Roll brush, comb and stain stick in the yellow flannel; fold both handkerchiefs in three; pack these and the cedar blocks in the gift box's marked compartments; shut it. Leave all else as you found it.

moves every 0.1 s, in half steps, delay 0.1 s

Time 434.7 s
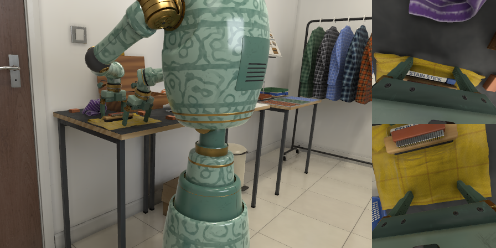C512 R444567566475594523567500574110e504505609 L413567594495600505567500574100e419499520

R514506489 L486500511
R515506486 L486500511
R516508485 L486500511
R518508487 L486500511
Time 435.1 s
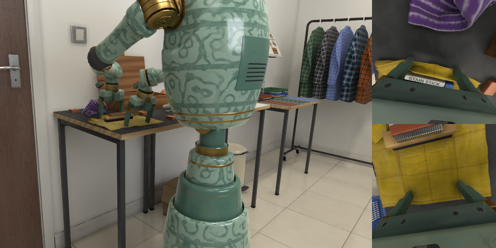C512 R446567564474594523567500574110e504505608 L410567596495600504567500575100e420498523

R518508487 L485500514
R516508488 L487498513
R516508488 L489500509
R512508490 L493500507
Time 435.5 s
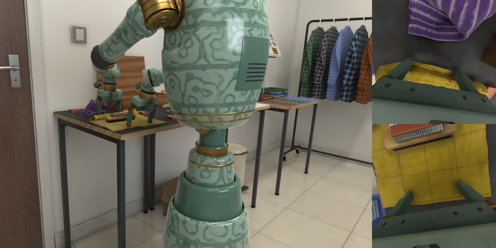C512 R449567562474594523567500574110e505506608 L407567599495600504567500574100e422497526

hold
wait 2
L500500500
hold
R505506497 L498500501
